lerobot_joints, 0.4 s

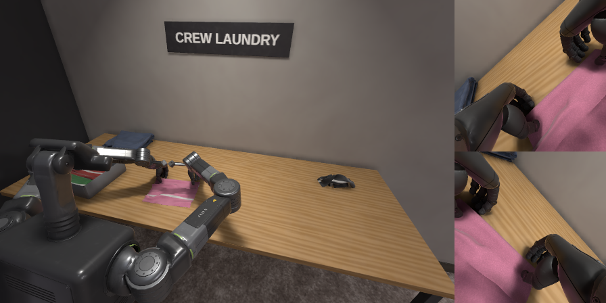R joints 105 22 -96 74 -109 56 -140, 679 -57 16, -1 0 -100, 94 33 -1, 24, tips 15 27 124, 21 66 125, 4 67 125, -13 67 122, -27 69 109. L joints 117 28 -114 87 69 -56 69, 650 117 15, -1 0 -100, -100 2 1, 28, tips 15 -25 124, 21 -68 125, 4 -69 125, -13 -69 122, -28 -71 109. Torso joints 153. Base. Camera -155 -466 733, 84 22 -50, 27 -96 2
{"right_j1.pos": 105.0, "right_j2.pos": 22.2, "right_j3.pos": -96.1, "right_j4.pos": 74.1, "right_j5.pos": -108.8, "right_j6.pos": 56.1, "right_j7.pos": -139.8, "right_grip.pos": 25, "right_thumb_x.pos": 15.1, "right_thumb_y.pos": 27.3, "right_thumb_z.pos": 124.4, "right_index_x.pos": 21.1, "right_index_y.pos": 66.2, "right_index_z.pos": 125.0, "right_middle_x.pos": 4.0, "right_middle_y.pos": 66.9, "right_middle_z.pos": 125.4, "right_ring_x.pos": -12.7, "right_ring_y.pos": 67.4, "right_ring_z.pos": 121.7, "right_little_x.pos": -27.3, "right_little_y.pos": 68.9, "right_little_z.pos": 109.4, "left_j1.pos": 117.1, "left_j2.pos": 28.1, "left_j3.pos": -113.7, "left_j4.pos": 87.4, "left_j5.pos": 69.4, "left_j6.pos": -56.5, "left_j7.pos": 68.9, "left_grip.pos": 30, "left_thumb_x.pos": 14.7, "left_thumb_y.pos": -25.2, "left_thumb_z.pos": 124.4, "left_index_x.pos": 20.9, "left_index_y.pos": -68.2, "left_index_z.pos": 125.5, "left_middle_x.pos": 4.2, "left_middle_y.pos": -69.1, "left_middle_z.pos": 124.9, "left_ring_x.pos": -12.7, "left_ring_y.pos": -68.9, "left_ring_z.pos": 121.8, "left_little_x.pos": -28.0, "left_little_y.pos": -71.0, "left_little_z.pos": 109.1, "t1.pos": 152.9, "forward.pos": 0.0, "left.pos": 0.0, "turn_left.pos": 0.0}

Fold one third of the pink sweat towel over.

{"right_j1.pos": 104.7, "right_j2.pos": 22.1, "right_j3.pos": -96.2, "right_j4.pos": 73.8, "right_j5.pos": -109.0, "right_j6.pos": 55.8, "right_j7.pos": -139.9, "right_grip.pos": 26, "right_thumb_x.pos": 15.2, "right_thumb_y.pos": 27.3, "right_thumb_z.pos": 124.4, "right_index_x.pos": 21.2, "right_index_y.pos": 66.9, "right_index_z.pos": 125.0, "right_middle_x.pos": 4.0, "right_middle_y.pos": 67.3, "right_middle_z.pos": 125.4, "right_ring_x.pos": -12.7, "right_ring_y.pos": 67.5, "right_ring_z.pos": 121.7, "right_little_x.pos": -27.2, "right_little_y.pos": 69.3, "right_little_z.pos": 109.3, "left_j1.pos": 116.7, "left_j2.pos": 28.0, "left_j3.pos": -113.7, "left_j4.pos": 87.2, "left_j5.pos": 69.1, "left_j6.pos": -56.2, "left_j7.pos": 68.9, "left_grip.pos": 30, "left_thumb_x.pos": 14.7, "left_thumb_y.pos": -24.8, "left_thumb_z.pos": 124.7, "left_index_x.pos": 20.9, "left_index_y.pos": -68.0, "left_index_z.pos": 125.5, "left_middle_x.pos": 4.1, "left_middle_y.pos": -68.9, "left_middle_z.pos": 124.7, "left_ring_x.pos": -12.7, "left_ring_y.pos": -68.8, "left_ring_z.pos": 121.8, "left_little_x.pos": -28.0, "left_little_y.pos": -70.8, "left_little_z.pos": 109.1, "t1.pos": 152.7, "forward.pos": 0.0, "left.pos": -0.1, "turn_left.pos": 0.0}
